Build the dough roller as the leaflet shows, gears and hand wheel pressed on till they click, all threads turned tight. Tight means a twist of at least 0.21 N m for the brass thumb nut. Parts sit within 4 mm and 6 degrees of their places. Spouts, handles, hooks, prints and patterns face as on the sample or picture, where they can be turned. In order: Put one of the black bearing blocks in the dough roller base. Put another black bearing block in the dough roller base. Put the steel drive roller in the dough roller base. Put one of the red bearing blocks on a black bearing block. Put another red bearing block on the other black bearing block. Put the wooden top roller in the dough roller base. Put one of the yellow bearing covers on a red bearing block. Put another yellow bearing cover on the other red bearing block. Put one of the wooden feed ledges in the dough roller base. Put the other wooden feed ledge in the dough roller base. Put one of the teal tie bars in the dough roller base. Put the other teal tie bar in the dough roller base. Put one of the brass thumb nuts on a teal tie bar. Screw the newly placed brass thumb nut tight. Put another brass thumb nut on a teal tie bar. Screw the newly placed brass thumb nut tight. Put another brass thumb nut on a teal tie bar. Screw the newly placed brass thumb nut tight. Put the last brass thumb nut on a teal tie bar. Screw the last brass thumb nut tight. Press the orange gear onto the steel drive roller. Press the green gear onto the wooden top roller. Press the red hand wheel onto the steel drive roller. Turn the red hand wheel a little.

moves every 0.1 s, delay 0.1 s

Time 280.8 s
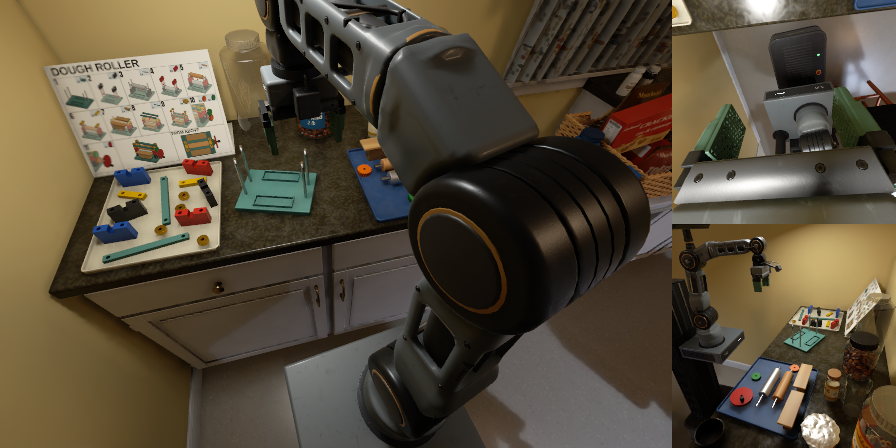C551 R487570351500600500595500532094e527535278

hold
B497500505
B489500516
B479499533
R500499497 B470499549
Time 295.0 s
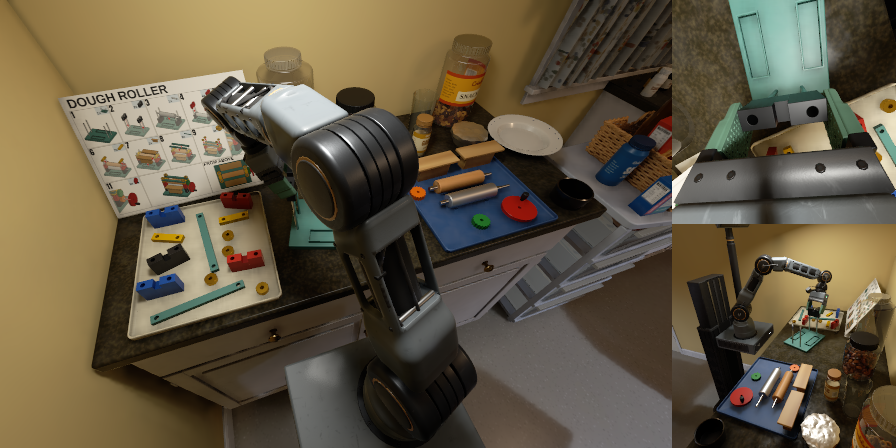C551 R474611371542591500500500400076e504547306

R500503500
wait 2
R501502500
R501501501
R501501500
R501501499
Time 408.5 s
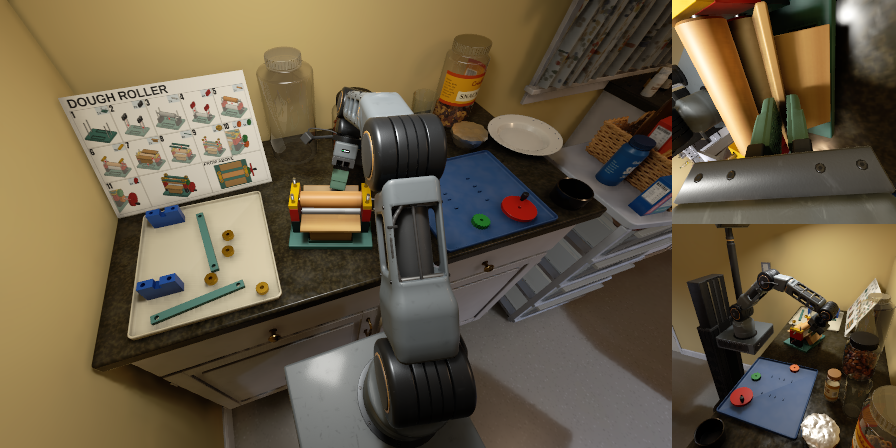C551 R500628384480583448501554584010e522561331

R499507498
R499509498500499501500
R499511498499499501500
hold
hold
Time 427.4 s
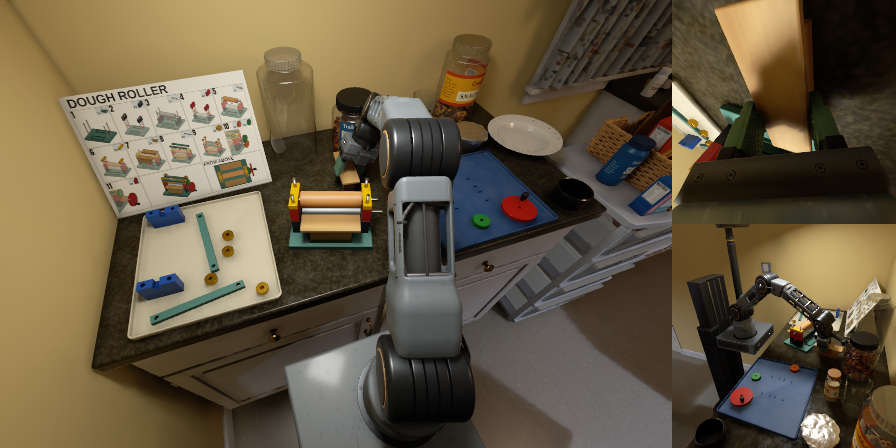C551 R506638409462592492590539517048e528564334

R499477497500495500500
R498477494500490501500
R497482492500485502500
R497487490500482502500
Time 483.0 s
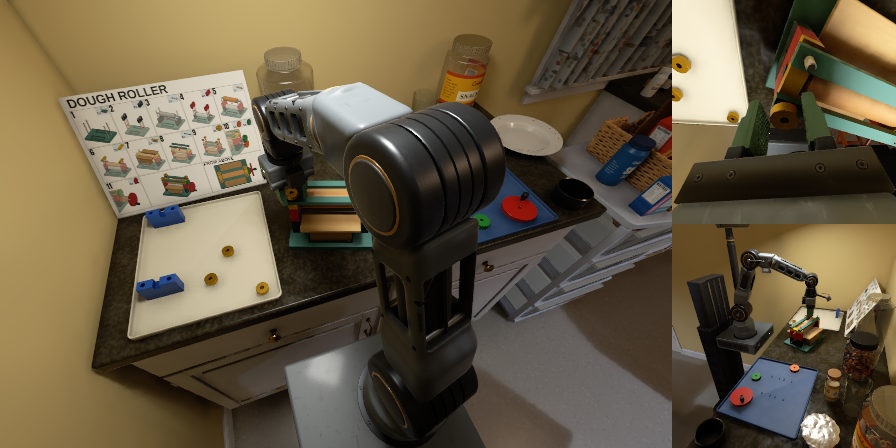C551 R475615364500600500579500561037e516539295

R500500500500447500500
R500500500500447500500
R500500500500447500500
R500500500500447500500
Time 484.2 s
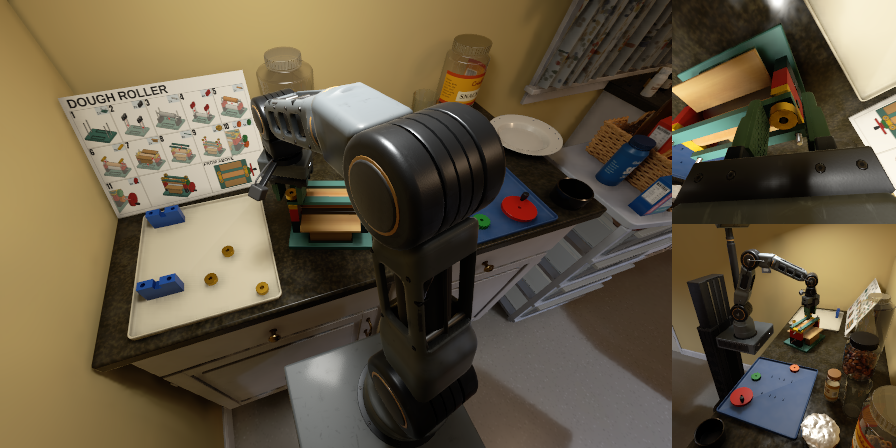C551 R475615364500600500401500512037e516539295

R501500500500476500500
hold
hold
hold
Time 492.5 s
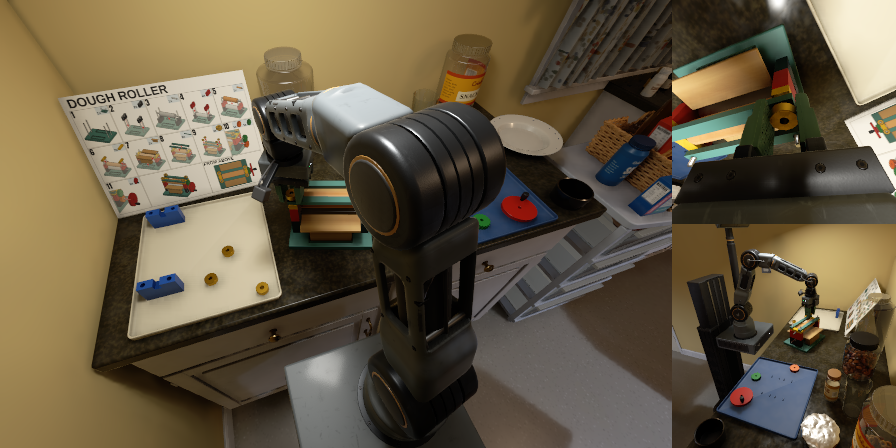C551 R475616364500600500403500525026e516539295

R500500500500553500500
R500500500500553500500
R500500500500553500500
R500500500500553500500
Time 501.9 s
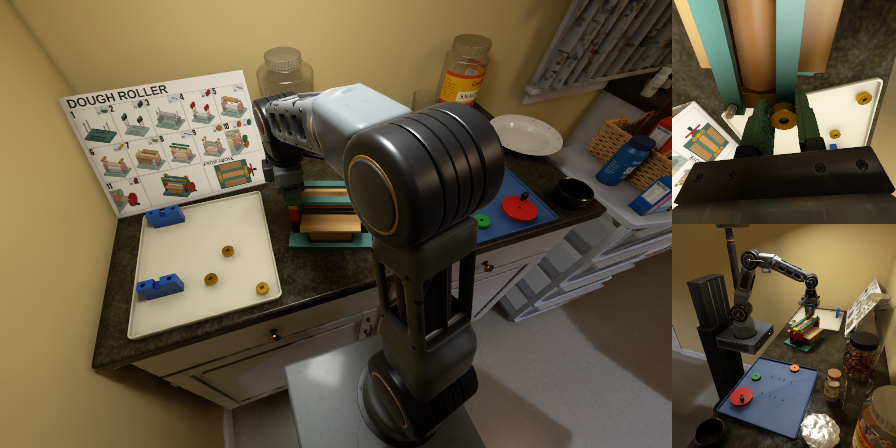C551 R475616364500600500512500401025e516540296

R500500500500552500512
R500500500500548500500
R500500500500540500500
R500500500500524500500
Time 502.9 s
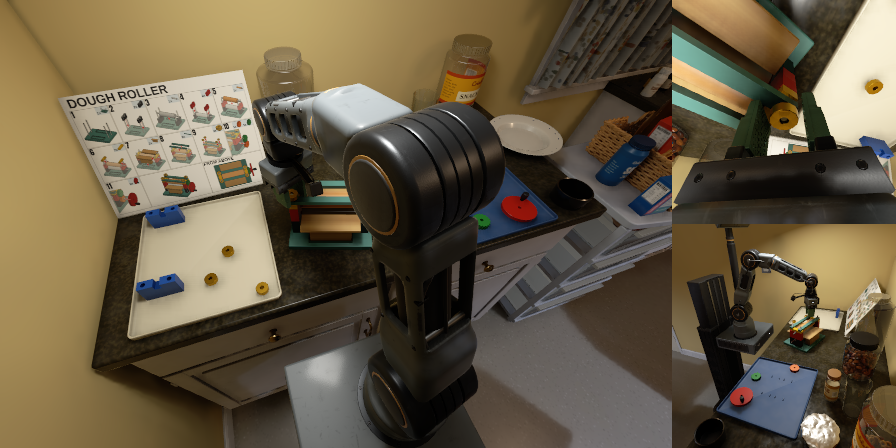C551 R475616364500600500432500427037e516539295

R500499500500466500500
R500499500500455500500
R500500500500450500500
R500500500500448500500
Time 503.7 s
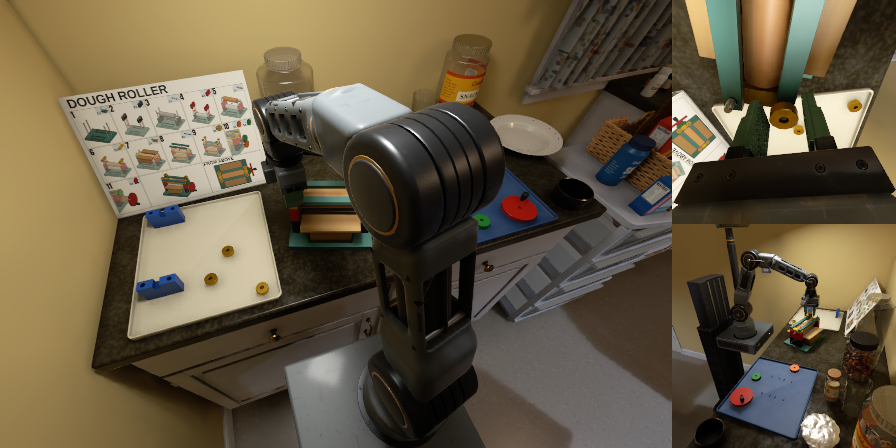C551 R475616364500600500544500410037e516539295

R500500500500447500500
R500500500500447500500
R500500500500447500500
R500500500500447500500
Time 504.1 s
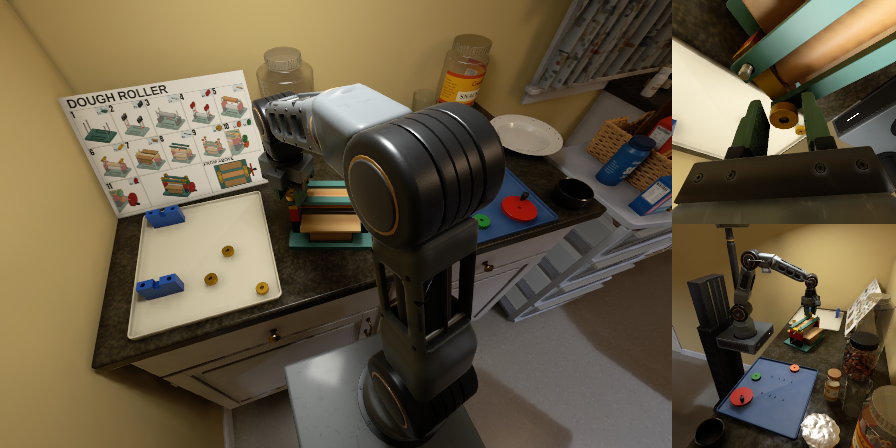C551 R475616364500600500595500468037e516539295

R500500500500447500500
R500500500500447500500
R500500500500447500500
R500500500500447500500
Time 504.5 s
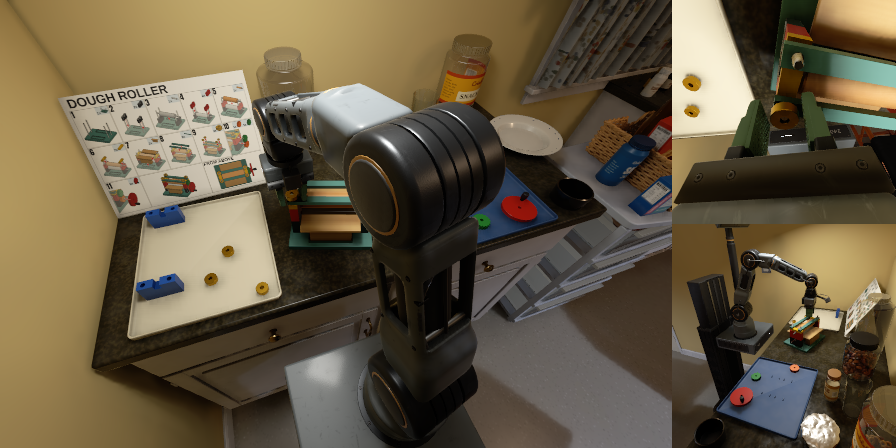C551 R475616364500600500585500553037e516539295

R501500500500447500500
R501500500500447500500
R500500500500447500500
R500500500500447500500
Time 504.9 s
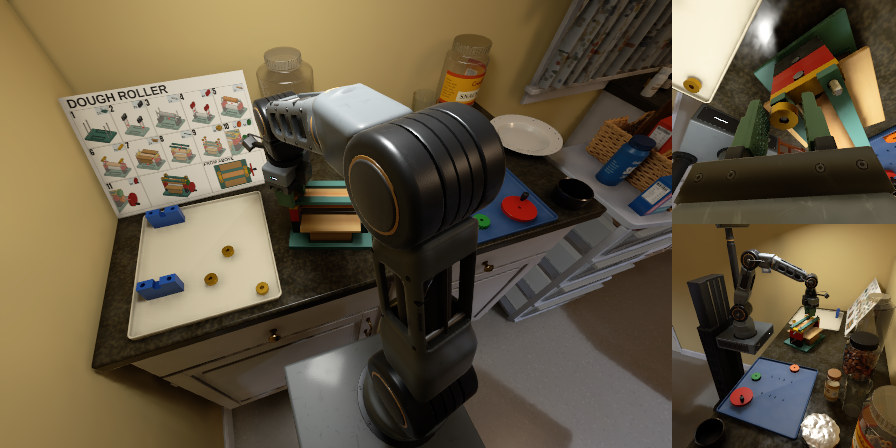C551 R475616364500600500531500595037e516539295

R500500500500447500500
R500499500501447500500
R500499500501447500500
R500500500500447500500
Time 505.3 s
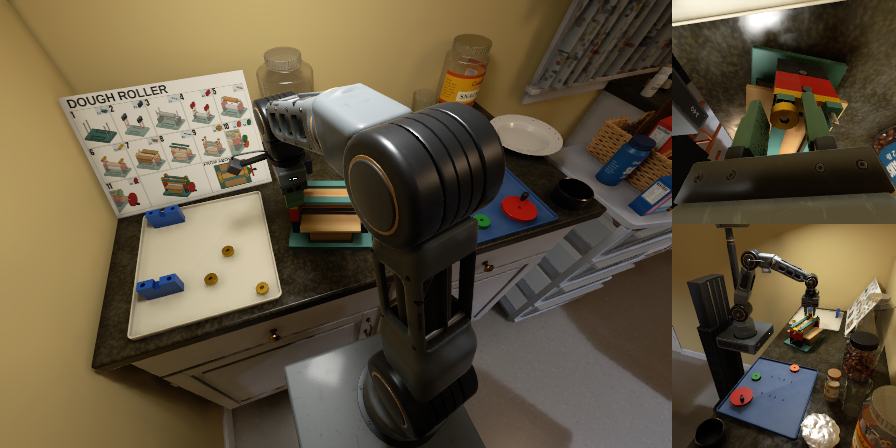C551 R475616364500600500455499589037e516539295

R500501500500447500500
R500500500500447500500
R500499500500448500463
R500500500500453500500
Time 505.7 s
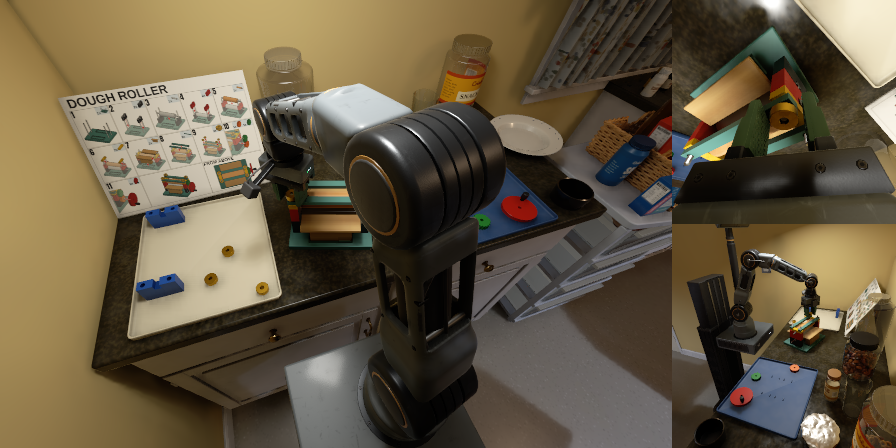C551 R475616364500600500405500531037e516539295

R500500500500460500500
R500500500500476500500
hold
hold
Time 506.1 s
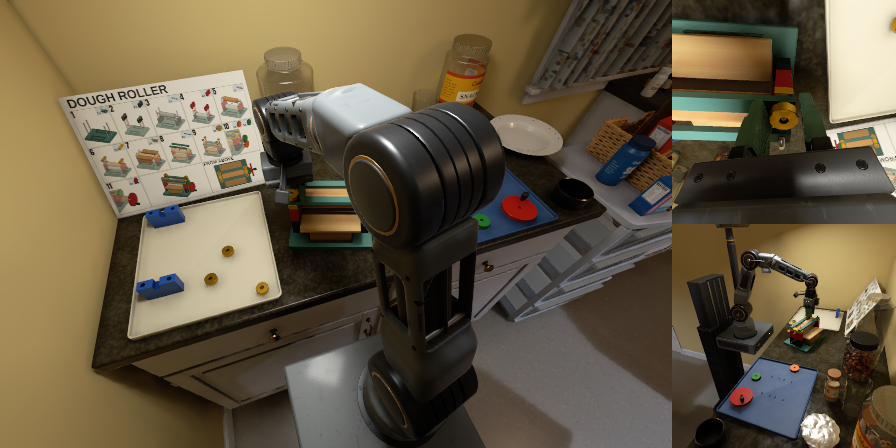C551 R475616364500600500403500475028e516539295

hold
hold
hold
R500500500500516500500
R500500500500532500500
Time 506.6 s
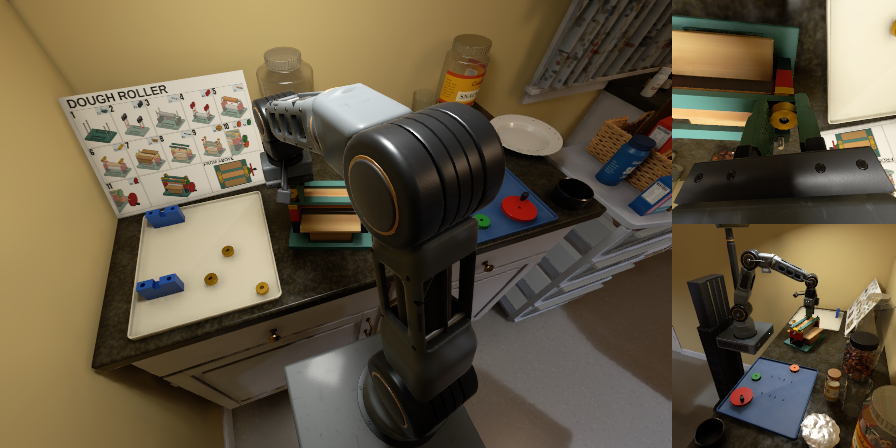C551 R475616364500600500403500477026e516539295

R500500500500543500500
R500500500500548500500
R500500500500551500500
R500500500500552500500
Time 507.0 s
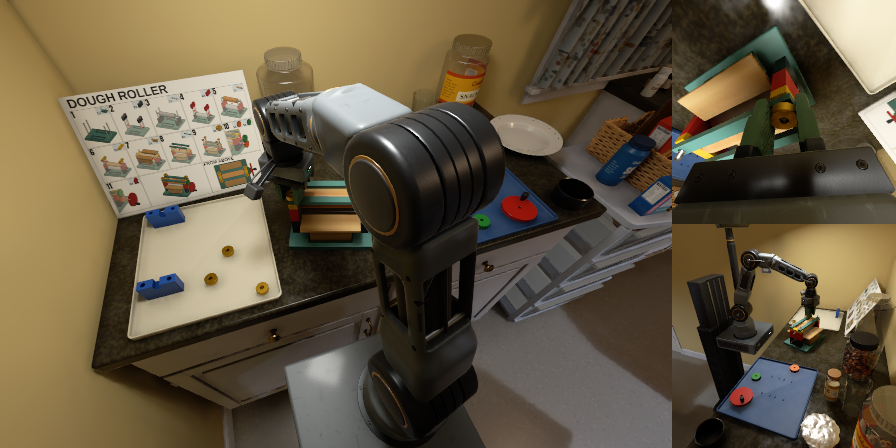C551 R475616364500600500409500541025e516539295

R500500500500551500500
R500500500500551500500
R500500500500551500500
R500500500500551500500
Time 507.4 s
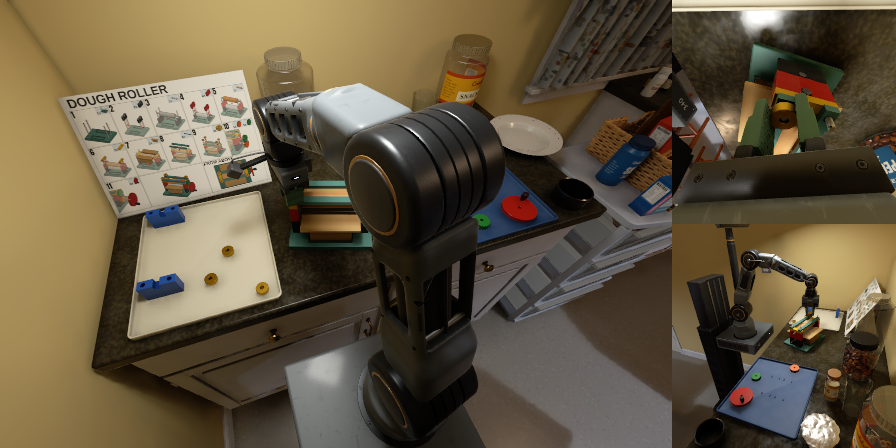C551 R475616364500600500462499593025e516539295

R500500500500552500500
R500500500500552500500
R500500500500551500500
R500500500500551500500
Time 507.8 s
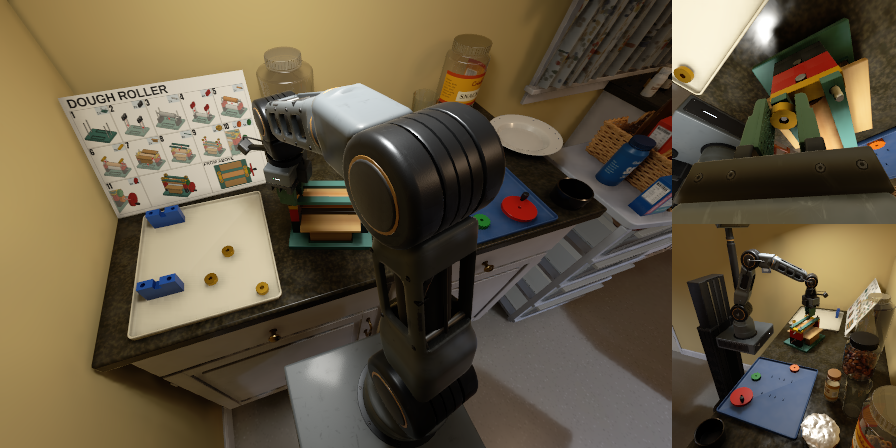C551 R475616364500600501537500593025e516540295

R500500499500552500500
R500500499500551500500
R500500499500551500500
R500500499500552500500
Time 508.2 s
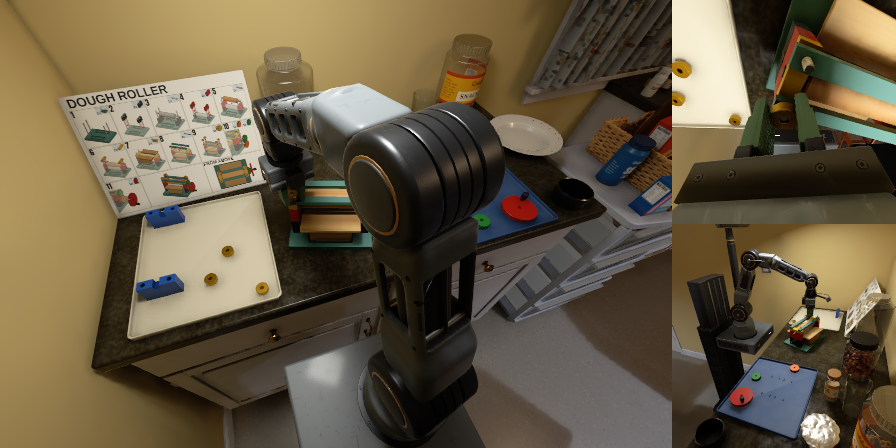C551 R475616364500600501591500542025e516539295

R500500499500552500500
R500500499500551500500
R500500499500551500500
R500500499500550500500
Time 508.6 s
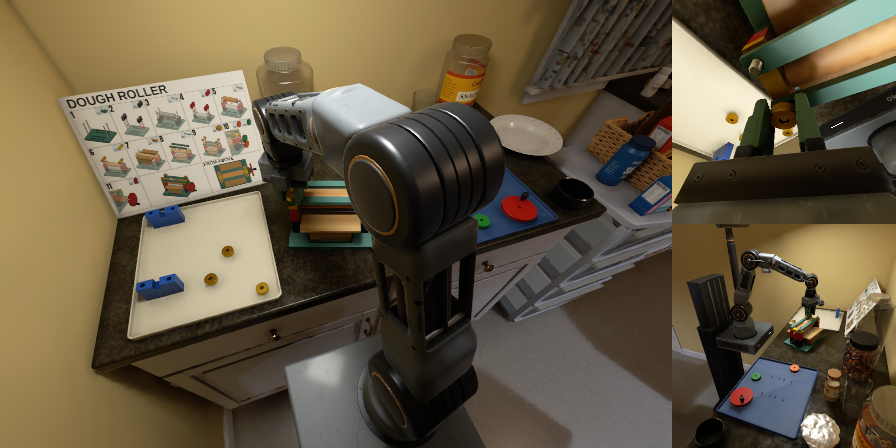C551 R475616364500600501594500467025e516540295

R500500499500546500500
R500500499500541500500
R500500499500534500500
R500500499500528500500
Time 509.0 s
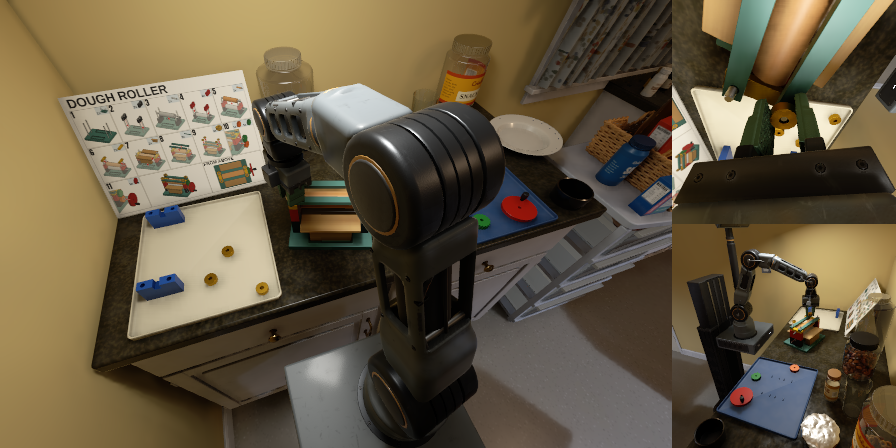C551 R475616364500600500555500416025e516540295

R500500499500526500500
R500500499500525500500
R500500500500525500500
R500500500500526500500
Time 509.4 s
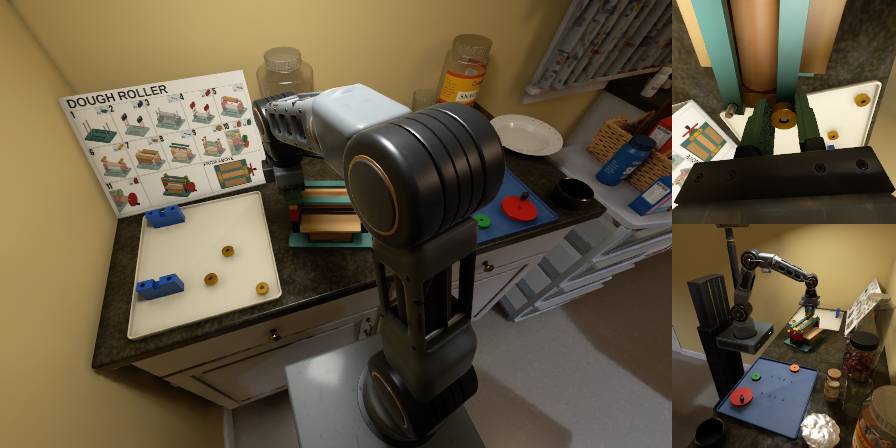C551 R475616364500600500520500402025e516540295

R500500500500526500500
R500500500500525500500
R500500500500499500500
hold
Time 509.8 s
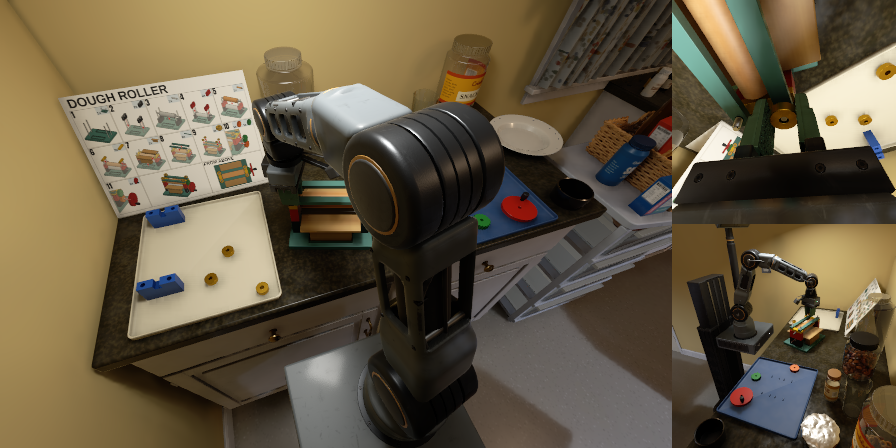C551 R475616364500600500487500401025e516540296

hold
hold
hold
R500500500500504500500
R500500500500509500500
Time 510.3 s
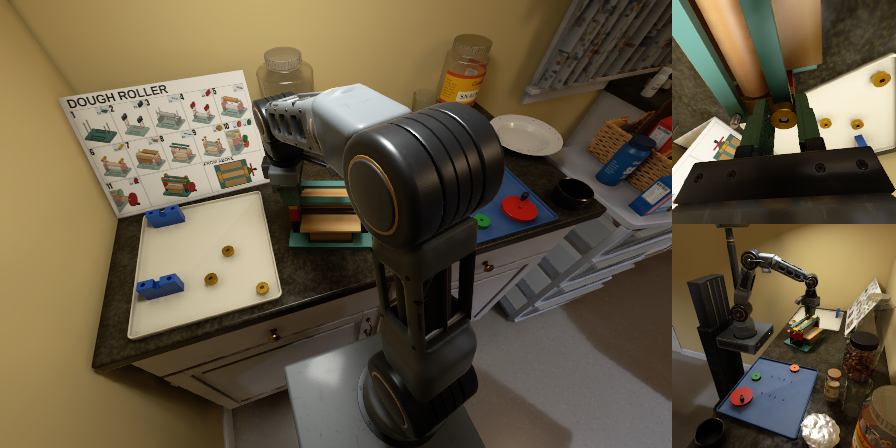C551 R475616364500600500497500400025e516540296

R500500500500509500500
hold
hold
R500500500500502500512
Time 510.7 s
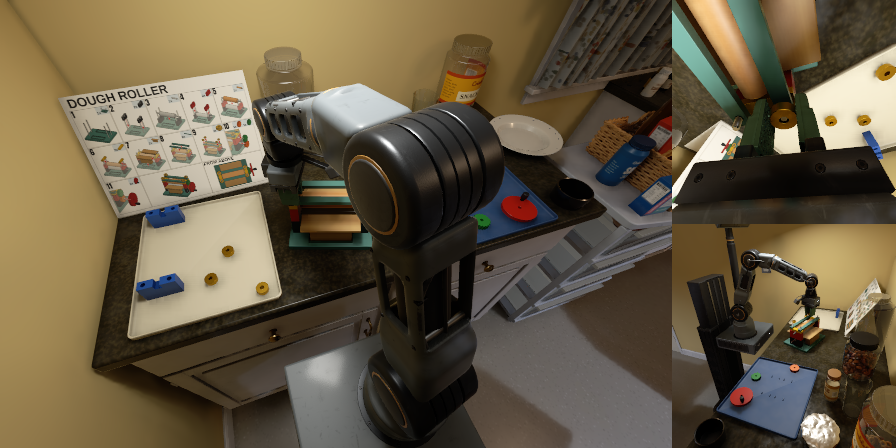C551 R475616364500600500489500401025e516540296

hold
hold
R500500500500501500500
hold
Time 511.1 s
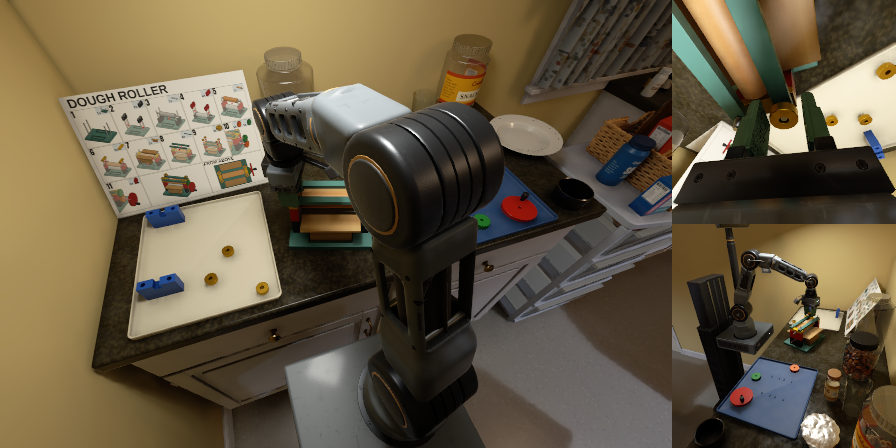C551 R475616364500600500488500401037e516540296

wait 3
R500492500
R499485500500499500500
R495482498500494500500
R491484496500489500500
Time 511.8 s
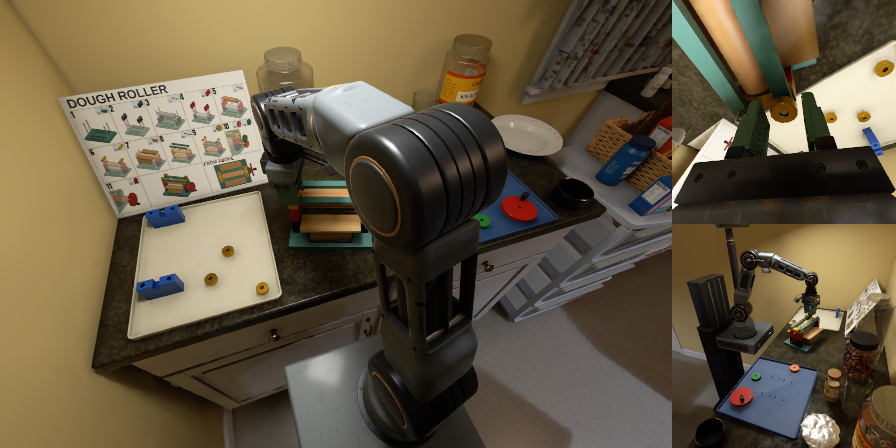C551 R475613364500600500488500401037e517539295

R487488494500485500500
R485493494500483500508
R483497493500482500500
R483499494500482500500
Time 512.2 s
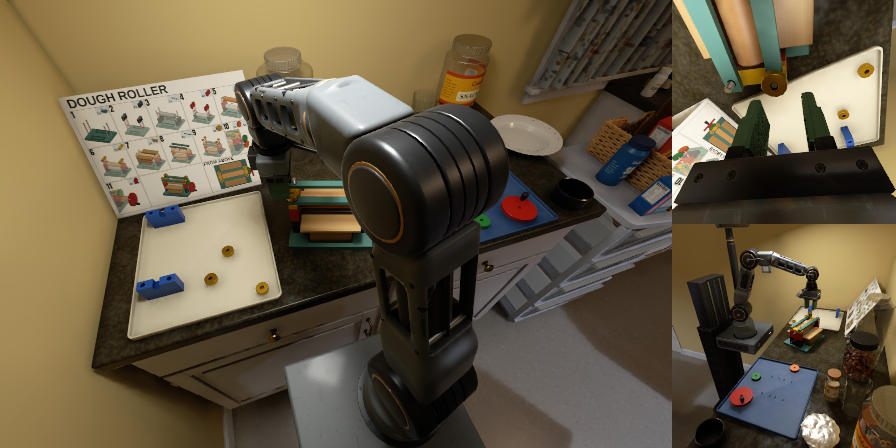C551 R470608362500600501508501400037e516539294

R484500493500482500500
R484501493500482500500
R483500493500482500500
R483500494500481500500
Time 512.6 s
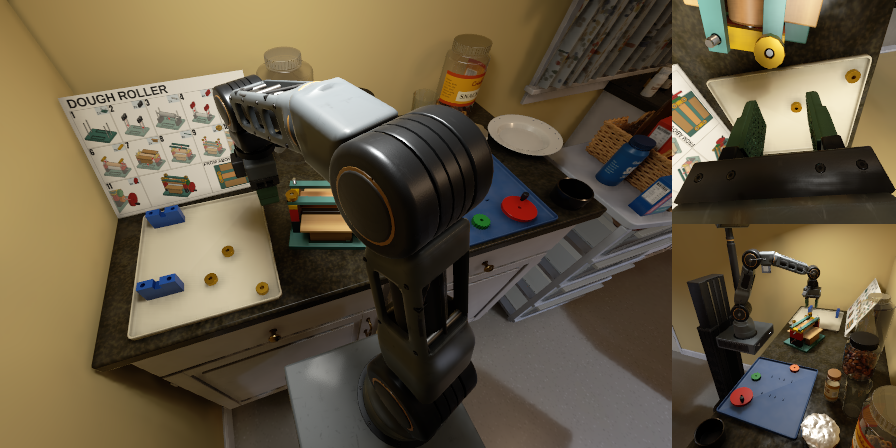C551 R463608359500600501535501406045e513540294

R484500494499481501500
R484500493499482501500
R484500493500482500500
R484500493500482500500
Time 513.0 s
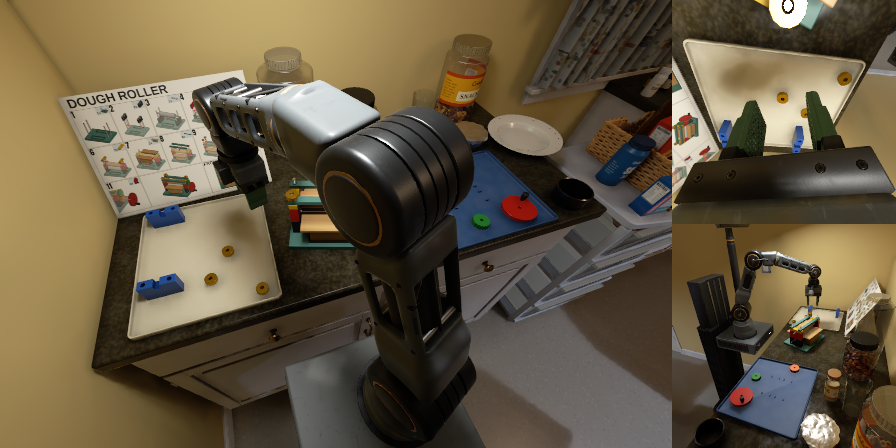C551 R455608356500600500560500420045e511540294

R484501493500482500500
R484503493500482500500
R484507493500482500500
R484513493500482500500
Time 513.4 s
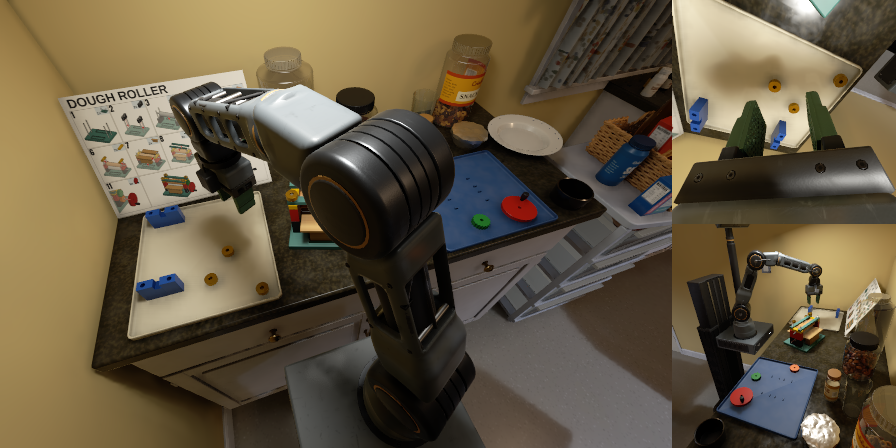C551 R448608353500600500579500439045e508541295

R484521493500482500500
R483528493500482501500
R484534494500482501500
R485537494500483500500
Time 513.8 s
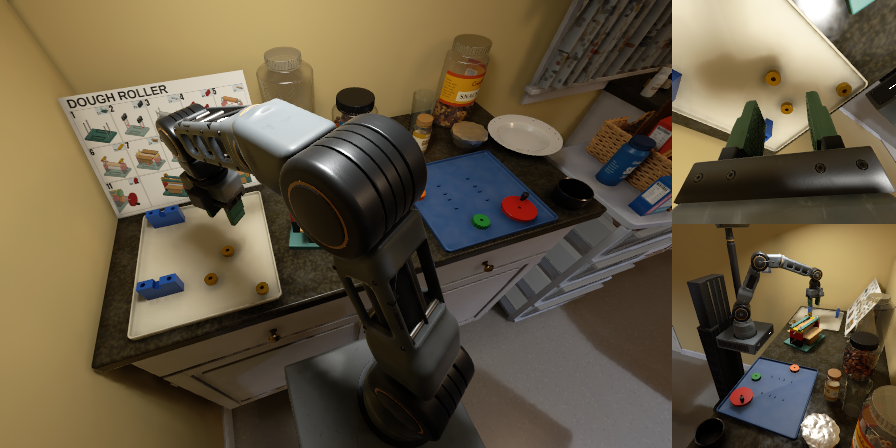C551 R441617350500600500593500463045e503544297

R486534494500485500500
R489529495500488500500
R494522497500493500500
R498516499500497500500
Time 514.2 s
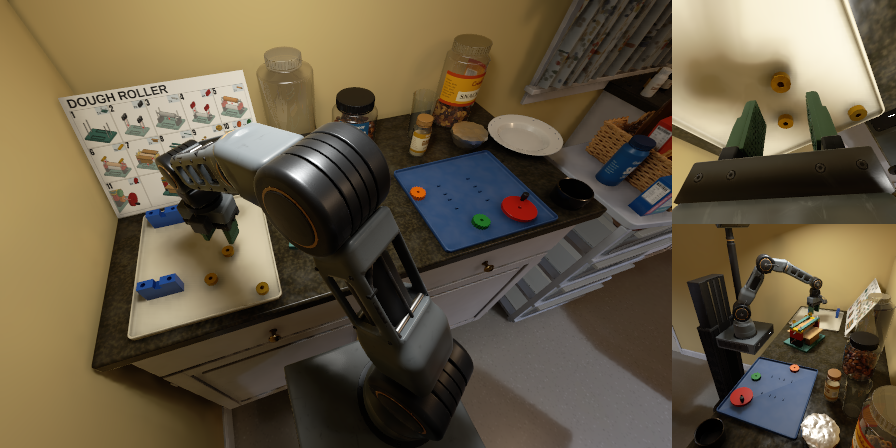C551 R435631347500600500599500484045e496548300

R499508500
hold
R500500500
hold
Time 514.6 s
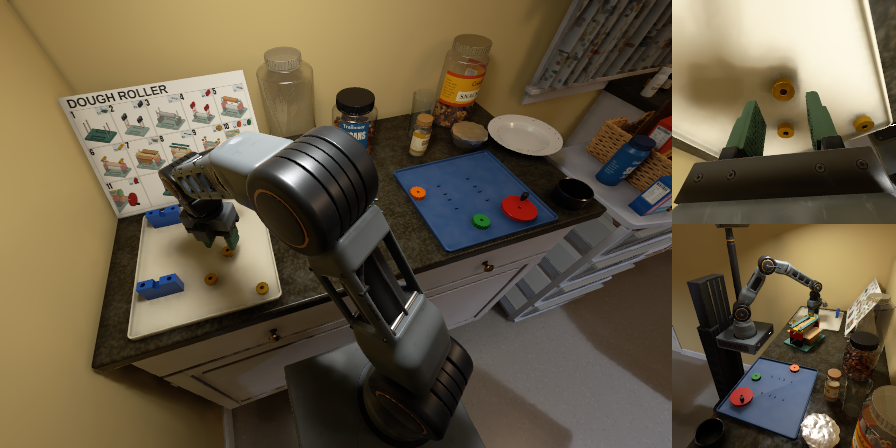C551 R434636347500600500599500487045e494549301

R500501500
R500505500
R500512500
R501519501
R500523501500500501500
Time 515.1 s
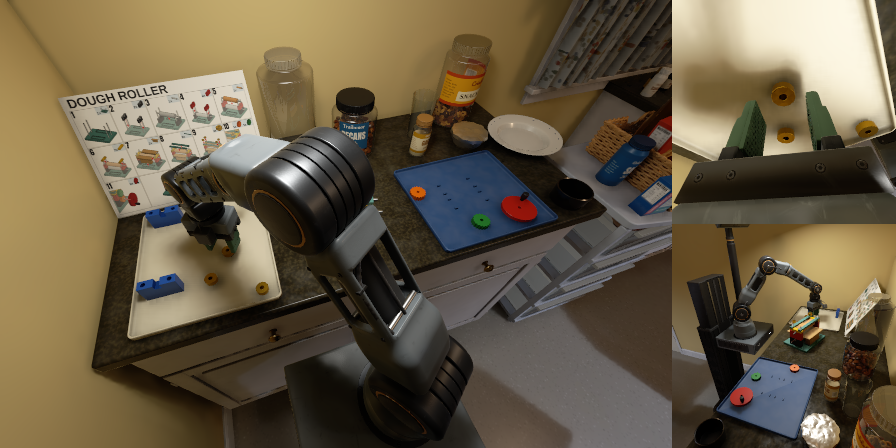C551 R434639347500600500599500487045e494550301

R500520500
R500514500
R501507500
hold
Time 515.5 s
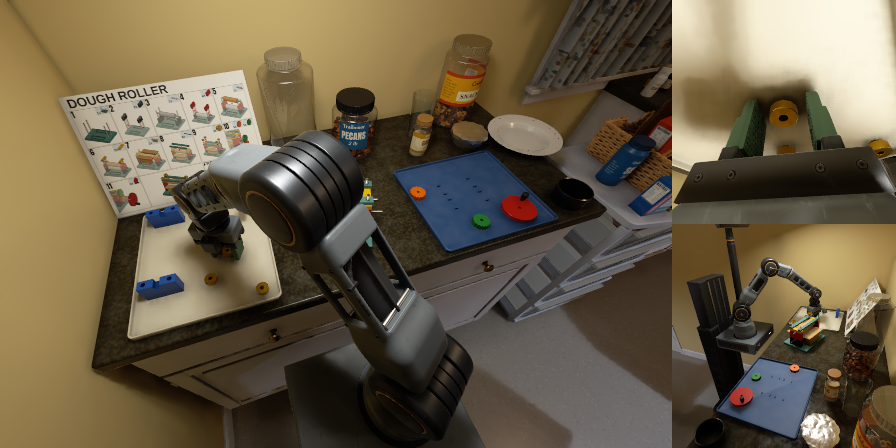C551 R434647347499600500599501487045e491552303

hold
R500499500500500500460
R500500500500500500460
R500500500500500500460
R500500500
R500500500500500500460
